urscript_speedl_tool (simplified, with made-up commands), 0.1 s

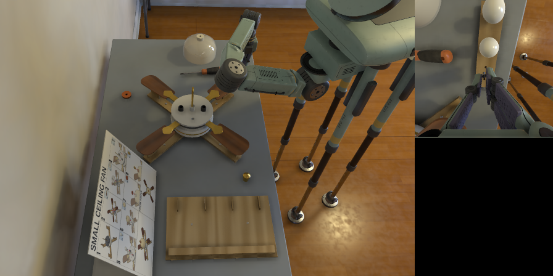R 224 1181 1345, -2 100 2, 99 1 15, 8. Base. Camera 2042, 4 79 61, 100 -5 0

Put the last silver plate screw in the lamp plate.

speedl(in_tool([-0.045, -0.099, -0.097, 0.26, 0.33, -0.94]), a=5)
rq_move(255)
set_base([0.000, 0.000, 0.00])
